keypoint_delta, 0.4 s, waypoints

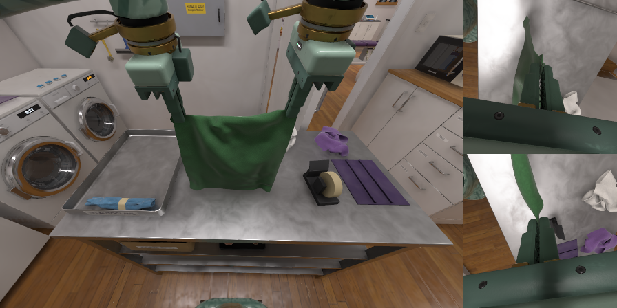R 118 150 274, 0 99 17, 1 -17 99, 2. L -106 164 278, 0 99 17, -1 -17 99, 4. Base. Head 0 45. Camera 477, 0 71 71, 100 0 0

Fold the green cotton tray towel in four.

R501513483500500493500500502 L499511484499500500499500491 B500500500 E500500
